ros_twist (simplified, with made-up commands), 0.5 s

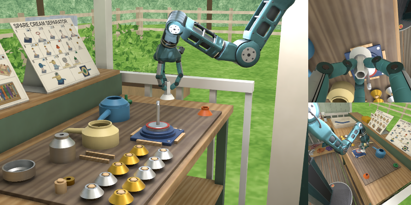R 386 300 179, 1 -1 -100, -93 36 -1, 15, tips 0 -14 152, 15 9 151, -15 8 152. Base. Camera -604 1316 491, 70 -67 -26, -69 -72 0

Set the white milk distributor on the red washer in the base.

twist: {linear: {x: -0.075, y: 0.151, z: 0.048}, angular: {x: 0.00, y: 0.01, z: 0.45}}
gripper: {position: 0.000}
thumb: {thumb_x: 0.000, thumb_y: 0.000, thumb_z: 0.000}
index: {index_x: 0.000, index_y: 0.000, index_z: 0.000}
middle: {middle_x: 0.000, middle_y: 0.000, middle_z: 0.000}
cmd_vel: {linear: {x: 0.000, y: 0.000}, angular: {z: 0.000}}
